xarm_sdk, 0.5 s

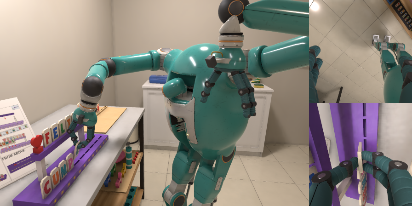R 558 -76 112, 23 -22 -95, -70 64 -32, 2, tips 0 -10 145, 12 9 147, -12 10 146. L 272 354 325, 0 0 -100, 0 -100 0, 126, tips 0 75 145, 12 -74 147, -12 -74 147. Base. Camera 747 715 488, -54 -80 -27, -83 56 0
right.set_servo_cartesian([558.5, -76.3, 112.2, -161.4, -0.3, -132.2])
right.set_gripper_position(11)
right.move_thumb(0.0, -9.5, 144.9)
right.move_index(11.5, 8.6, 146.5)
right.move_middle(-11.5, 9.9, 146.2)
left.set_servo_cartesian([272.4, 353.9, 325.2, 180.0, 0.0, 0.1])
left.set_gripper_position(850)
left.move_thumb(0.0, 75.1, 145.4)
left.move_index(11.5, -74.0, 146.5)
left.move_middle(-11.5, -74.0, 146.5)
base.move(0.0, 0.0, 0.0)

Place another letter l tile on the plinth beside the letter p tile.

right.set_servo_cartesian([559.2, -77.6, 99.6, -161.3, 0.2, -132.9])
right.set_gripper_position(0)
right.move_thumb(0.0, -1.8, 141.2)
right.move_index(11.5, 1.3, 143.3)
right.move_middle(-11.5, 3.0, 143.4)
left.set_servo_cartesian([272.3, 354.0, 325.2, 180.0, 0.0, 0.1])
